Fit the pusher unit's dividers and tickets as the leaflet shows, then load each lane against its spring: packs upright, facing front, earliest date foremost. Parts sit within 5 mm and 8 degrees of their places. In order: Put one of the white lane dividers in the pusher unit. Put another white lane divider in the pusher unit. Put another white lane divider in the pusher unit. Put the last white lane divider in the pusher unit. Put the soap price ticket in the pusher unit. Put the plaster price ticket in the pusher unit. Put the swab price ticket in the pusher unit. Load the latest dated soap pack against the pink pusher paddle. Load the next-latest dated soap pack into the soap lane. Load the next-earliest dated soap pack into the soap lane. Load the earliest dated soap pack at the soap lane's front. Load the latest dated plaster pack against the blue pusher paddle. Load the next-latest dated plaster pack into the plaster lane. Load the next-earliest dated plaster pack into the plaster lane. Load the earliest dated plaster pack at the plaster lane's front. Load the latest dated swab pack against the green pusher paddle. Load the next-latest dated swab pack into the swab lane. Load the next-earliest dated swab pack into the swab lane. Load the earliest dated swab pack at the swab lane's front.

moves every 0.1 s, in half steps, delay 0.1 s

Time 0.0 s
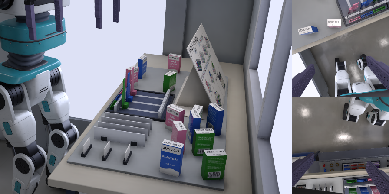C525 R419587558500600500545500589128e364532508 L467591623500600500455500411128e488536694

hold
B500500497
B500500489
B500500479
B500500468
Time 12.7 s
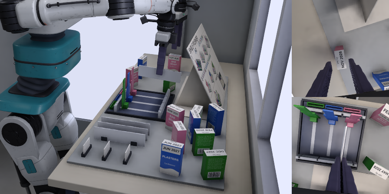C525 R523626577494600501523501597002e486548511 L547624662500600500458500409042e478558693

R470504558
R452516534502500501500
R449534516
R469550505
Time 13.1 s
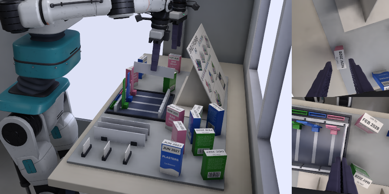C525 R515630589494600501523500597002e486551521 L547624662500600500458500409042e478558693

R489552501e502520501
R498534499e501510504
hold
R500500500
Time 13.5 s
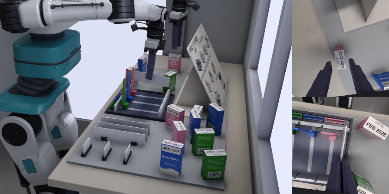C525 R514637589494600502523500597002e486553522 L547625662500600500458500409042e478558693

hold
R500502500
R500510500
R500520500
R500522500
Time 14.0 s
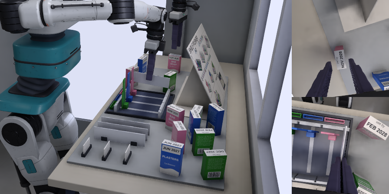C525 R514639589494600502523500597002e486555522 L547624662500600500458500409042e478558693

R502518501
R506510500
R509506498
R506506500499500496500
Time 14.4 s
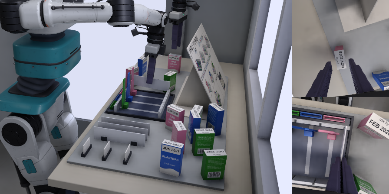C525 R514642589493600502523500597002e486556523 L547624662500600500458500409042e478558693

R504508499498500491500
R502512499498500491500
R502516499498500491500
R500518500
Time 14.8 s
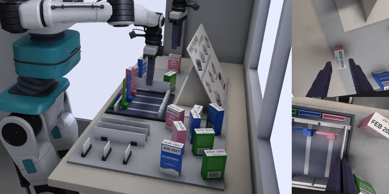C525 R514644589498600501523500597002e486556523 L547624662500600500458500409042e478558693

R500520500
R500520500
R500516500
R498508499
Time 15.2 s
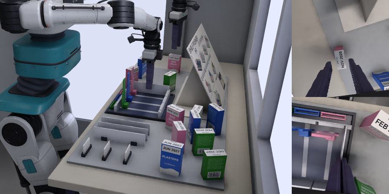C525 R514649589500600500523500597002e486558523 L547624662500600500458500409042e478558693

hold
R500502500
hold
R500502500500500500512
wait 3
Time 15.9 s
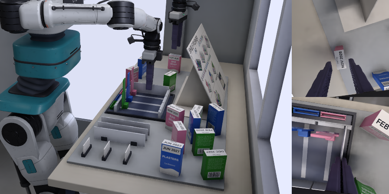C525 R514649589500600500523500597002e486558523 L547624662500600500458500409042e478558693

R500496500
R500468500
R499438498500500500508
R494420484
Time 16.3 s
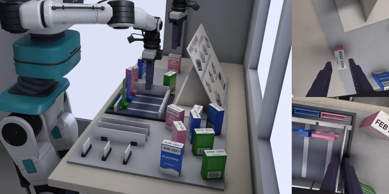C525 R514646589500600500523500597014e486557523 L547624662500600500458500409042e478558693

R490420464
R480446429
R470478399
R466494383
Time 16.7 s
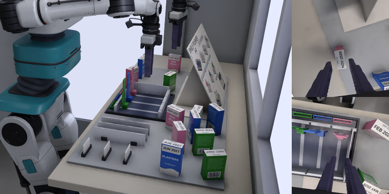C525 R510630577500600500523500597022e485545505 L547624662500600500458500409042e478558693

R466500379e474478386
R466502379
R466502379
R464502378
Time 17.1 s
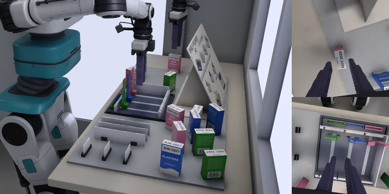C525 R503630554501600501523499597022e479542485 L547624662500600500458500409042e478557693

R464502376
R464502378e425496404
R466504383
R472502406
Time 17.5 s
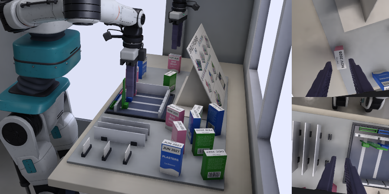C525 R494630524501600501523499597022e459542457 L547624662500600500458500409042e478558693

R481502432
R490502464
hold
hold
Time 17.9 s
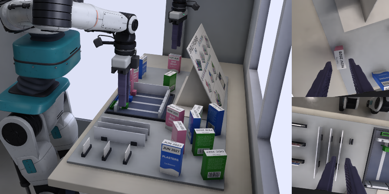C525 R490630512500600501523499597022e451543450 L547624662500600500458500409042e478557693

hold
R505526497
R512552495
R512566495
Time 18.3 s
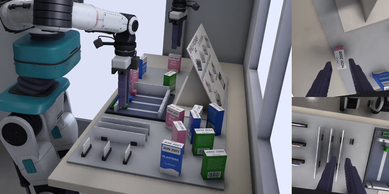C525 R491634512500600500523500597022e453546451 L546624662500600500458500409042e478557693

R509566497
R504560499e516520509
R500548500
R500526500
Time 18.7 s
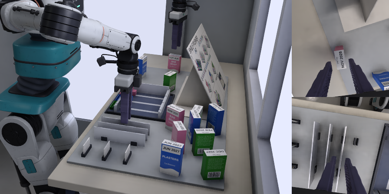C525 R493647511499600500523500597022e456550452 L547624662500600500458500409042e478557693

hold
hold
R500500500500500500478
hold
hold
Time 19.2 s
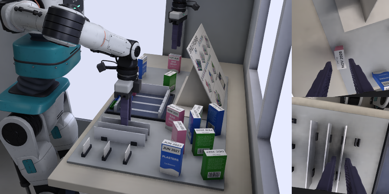C525 R493650511500600500523500597022e457552453 L547624662500600500458500409042e478558693

hold
hold
hold
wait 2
R500470500
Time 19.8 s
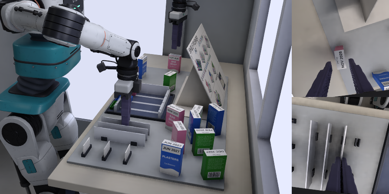C525 R493650511500600500523500597002e457552453 L547624662500600500458500409042e478558693

R500438500
R506412502
R514400502
R539420508
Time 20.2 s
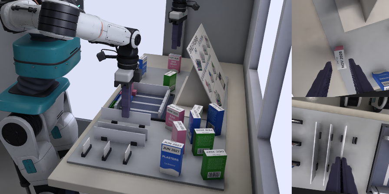C525 R494635511500600500523500597002e453545451 L547624662500600500458500409042e478558693

R563452513499500502500e532474533
R571480528
R568494546499500502500
R549500573
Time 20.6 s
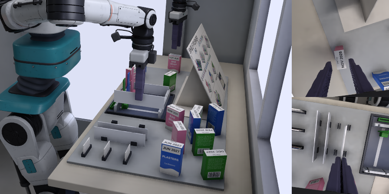C525 R505625515499600500523500597002e460541458 L547624662500600500458500409042e478557693

R532502600502500501500
R525500612e557498586
R523500616502500501500e553498595
R525500616502500501500
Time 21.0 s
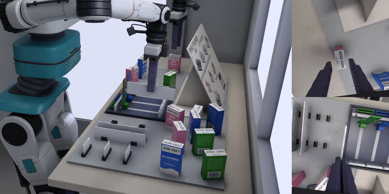C525 R514625535497600500523501597002e474541475 L547624662500600500458500409042e478557693

R524500614501500502500
R523500609
R515500601502500501500
R489500576
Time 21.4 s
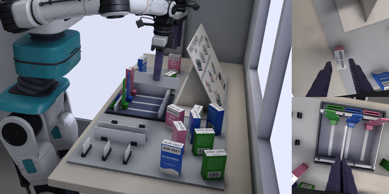C525 R520625560495600500523501597002e483544498 L547624662500600500458500409042e478557693

R462504549502500501500
R451518525
R454536513
R474550505e502514499
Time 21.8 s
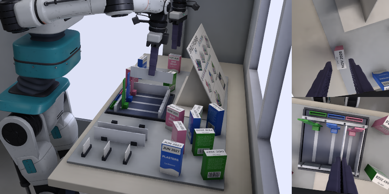C525 R512628573494600501523500597002e485546506 L547624662500600500458500409042e478557693

R491550502
R498532499
hold
hold
